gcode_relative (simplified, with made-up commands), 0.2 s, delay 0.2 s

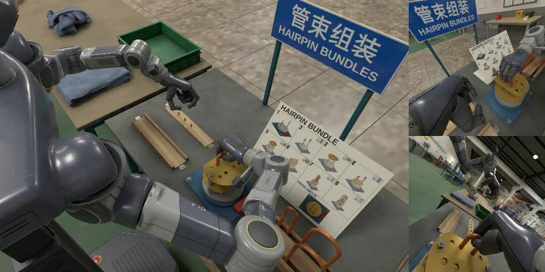R 477 -126 194, -2 50 -86, 3 86 50, 0, tips 15 40 124, 21 51 125, 5 49 125, -12 47 121, -28 49 109. L 459 49 282, -15 -40 -90, -94 35 0, 11, tips 18 -29 106, 18 -65 108, 6 -43 74, -10 -40 66, -22 -39 60. Base. Camera 71 -527 942, 42 50 -76, 77 -63 1

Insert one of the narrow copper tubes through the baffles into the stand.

T1 G91 G1 X-0.2 Y-0.2 Z1.6 A0.0 B0.0 C0.0 S7.1
T1 M100 (thumb) 0.0 -5.3 0.3
T1 M100 (index) 0.0 6.7 0.6
T1 M100 (middle) 0.0 6.4 0.0
T1 M100 (ring) 0.0 7.5 0.4
T1 M100 (little) 0.1 6.5 -0.1
